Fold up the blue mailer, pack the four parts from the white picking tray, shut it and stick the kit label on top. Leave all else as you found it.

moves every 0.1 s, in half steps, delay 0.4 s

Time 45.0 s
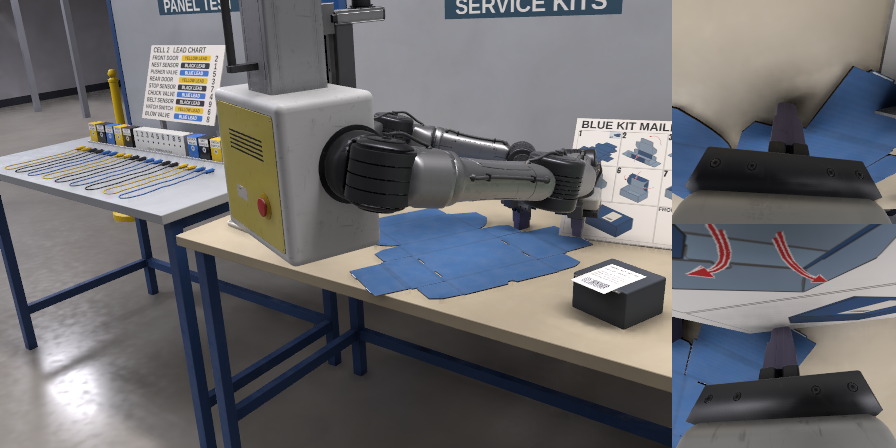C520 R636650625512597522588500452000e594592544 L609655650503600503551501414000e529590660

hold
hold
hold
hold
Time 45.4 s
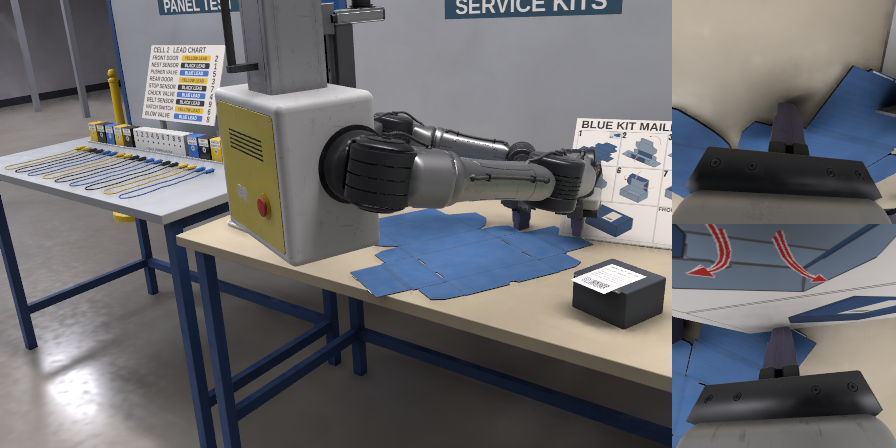C520 R636650625512597522588500452000e594592544 L609655650503600502551501414000e529590660

hold
hold
hold
L489504482496496505500
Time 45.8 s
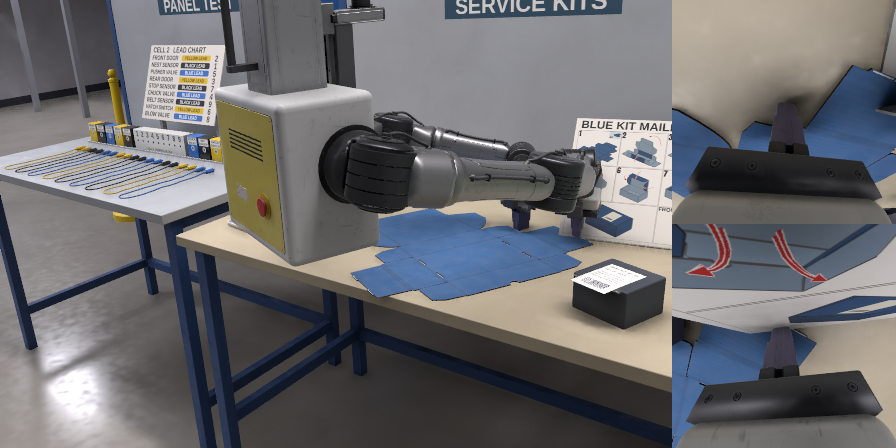C520 R636650625512597523588500452000e594592544 L609655650502600502551501414000e529590660

L485504476496490505500
L482504472493490506500
L482504468493490506500
L479506464493490506500
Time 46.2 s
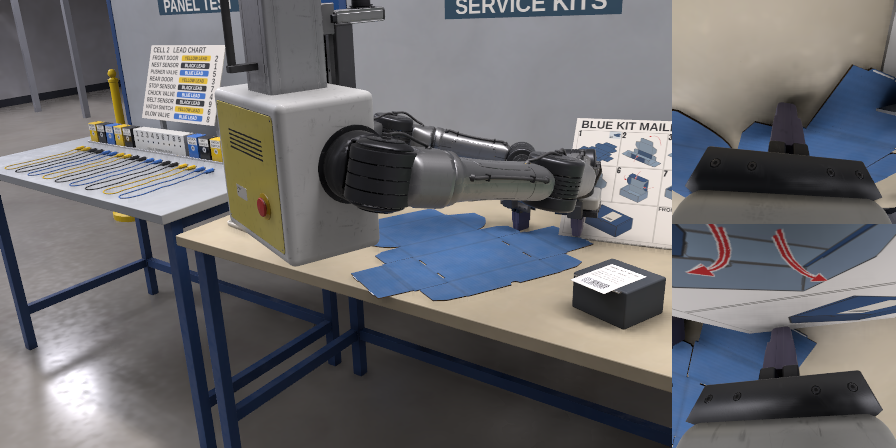C520 R636650625512597523588500452000e594592544 L609655650502600502551501414000e529590660

L478508462492490507500
L476508461492490507500
L477508459492492507500
R497502503500500500510 L497502503500502500500
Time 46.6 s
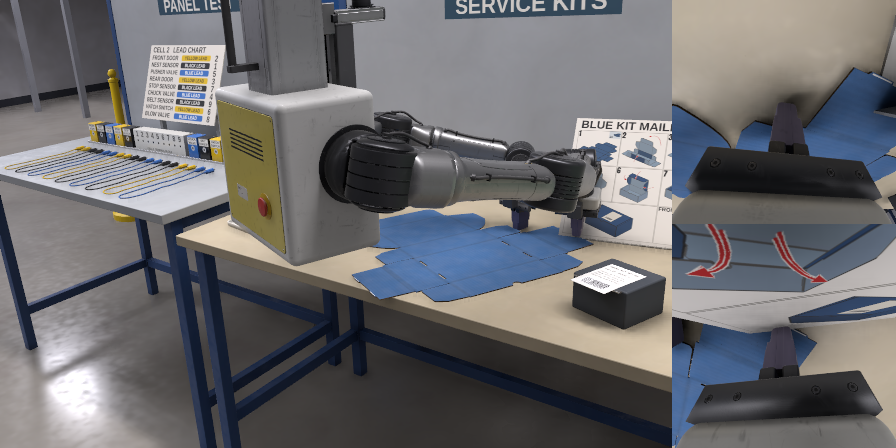C520 R636650625512597522588500452000e594592543 L608654649503600503557501418000e528590661

R495502502500500500505
hold
hold
R504502502
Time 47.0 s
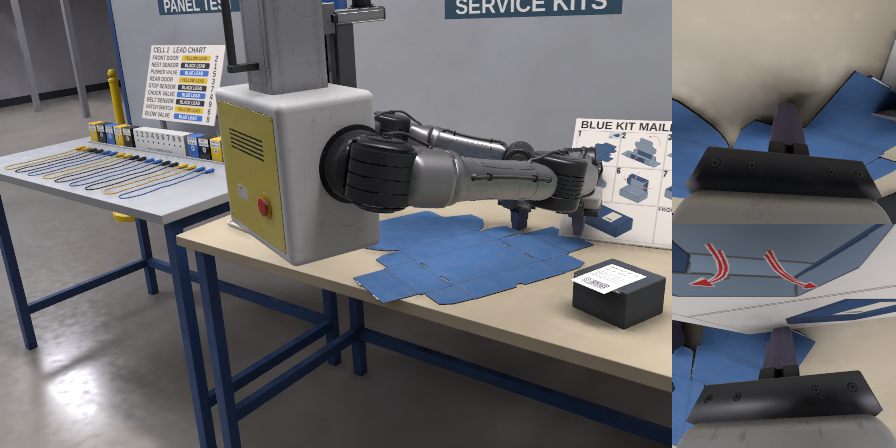C520 R637649625512597522588500452000e594592543 L607654648504600504563501422000e527590662

hold
hold
R497502501503500499500 L506486507499500502500
R496502498503502499500 L506470520
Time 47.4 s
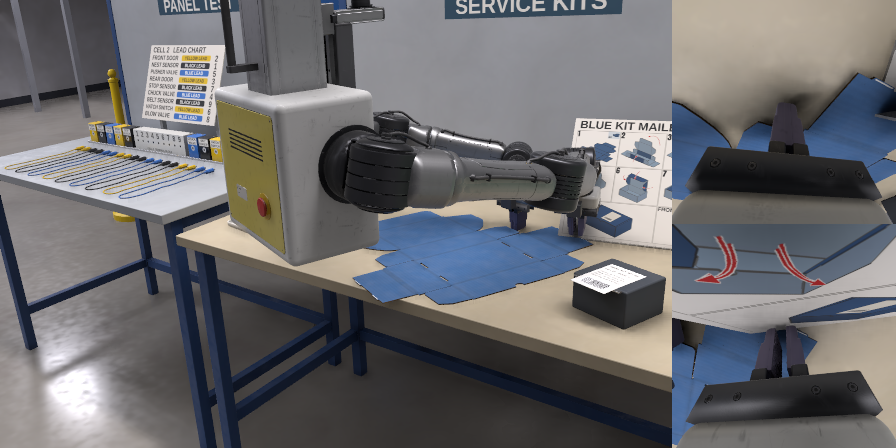C520 R636649625512597521588500452007e594592543 L607654649504600504561501421000e527590662

R495500496503504499500 L493456541
R495498496505504498500 L469456559500502500500
R491500500 L445472568499508502500
R489502504 L429492569497512503500e437486562
